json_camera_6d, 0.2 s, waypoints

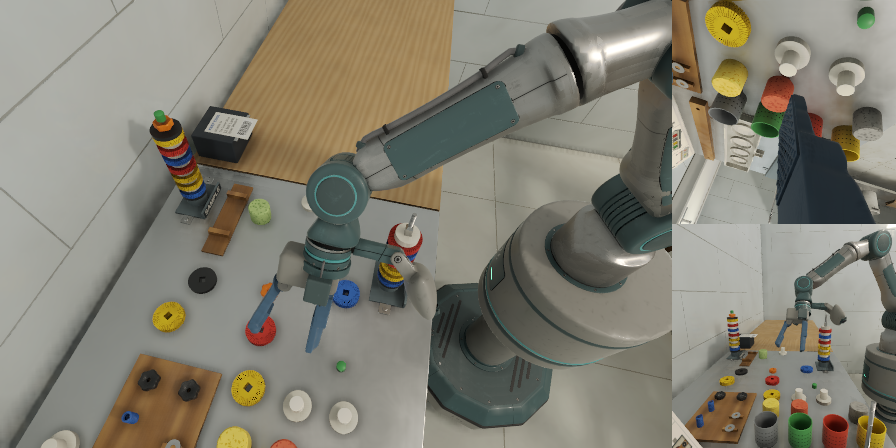R -43 174 546, -20 89 42, 97 24 -3, 72. Camera 714, 4 -55 -83
{"arm": {"position": [-0.043, 0.174, 0.546], "rotation": [0.126, -0.398, 0.909, 0.971, 0.236, -0.031], "gripper": 0.072}}

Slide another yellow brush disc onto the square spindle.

{"arm": {"position": [-0.074, 0.212, 0.572], "rotation": [0.374, -0.276, 0.885, 0.882, 0.401, -0.248], "gripper": 0.072}}
